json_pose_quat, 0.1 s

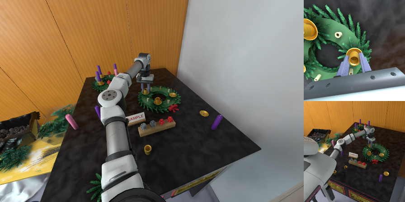R 884 -188 62, 0 0 -100, 46 89 0, 30. Base. Head -18 38. Camera 252 -27 472, 75 -25 -62, -31 -95 0
{"arm": {"position": [0.884, -0.188, 0.062], "rotation": [0.000, -0.235, -0.972, 0.000], "gripper": 0.030}, "base": [0.000, 0.000, 0.000], "head": [-0.318, 0.665]}

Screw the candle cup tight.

{"arm": {"position": [0.884, -0.187, 0.062], "rotation": [0.000, -0.238, -0.971, 0.000], "gripper": 0.041}}
